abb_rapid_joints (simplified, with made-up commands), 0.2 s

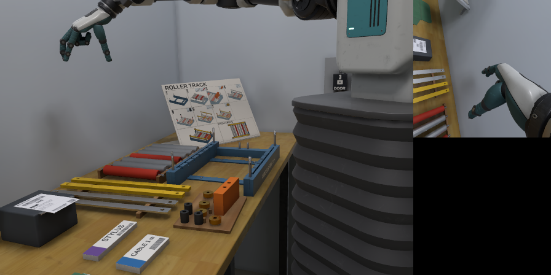R joints -3 102 93 81 -47 10, 471 -617 388, 6 -24 -97, 100 -5 7, 96, tips 15 -12 123, 23 106 124, 6 106 125, -10 40 66, -21 39 60. Torso joints 410. Base. Camera 660 472 380, -45 -87 -22, -88 47 -4
MoveAbsJ [-2.6,101.9,93.5,81.3,-47.3,10.5], v10, fine, tool0;
g_MoveTo 96.0;
Set_thumb [15.1,-12.3,123.0];
Set_index [23.2,105.6,124.3];
Set_middle [5.9,106.3,125.3];
Set_ring [-10.1,39.9,65.8];
Set_little [-21.4,39.0,59.6];
Set_torso [410.2];
Set_base [0.0,0.0,0.0];

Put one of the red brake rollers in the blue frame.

MoveAbsJ [1.7,92.7,88.4,79.3,-55.0,-1.9], v300, fine, tool0;
Set_thumb [14.9,-12.0,123.1];
Set_index [22.6,105.6,124.2];
Set_middle [5.4,106.3,125.3];
Set_ring [-10.1,40.0,65.7];
Set_little [-21.0,39.1,59.9];
Set_base [0.0,0.1,0.0];
